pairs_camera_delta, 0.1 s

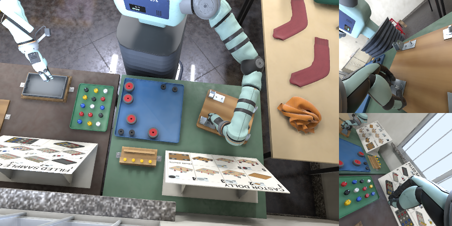R -469 -141 915, 0 47 88, 38 81 -44, 0, tips 12 34 104, 18 42 105, 4 41 105. L 206 53 1097, -7 32 95, 55 80 -23, 16, tips 14 -20 90, 14 -59 92, 6 -37 62. Base. Camera 1065, 6 -32 -94

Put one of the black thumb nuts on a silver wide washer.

R: position x=+0 y=+0 z=+0 rotation rx=+0.0 ry=+0.1 rz=+0.0 thumb thumb_x=+0 thumb_y=+4 thumb_z=-1 index index_x=+0 index_y=-3 index_z=-1 middle middle_x=+0 middle_y=-1 middle_z=+0 | L: position x=+2 y=-10 z=-28 grip=+1 thumb thumb_x=+0 thumb_y=+0 thumb_z=+0 index index_x=+0 index_y=+0 index_z=+0 middle middle_x=+0 middle_y=+0 middle_z=+0 | base forward=+0 left=+0 turn_left=+0.0
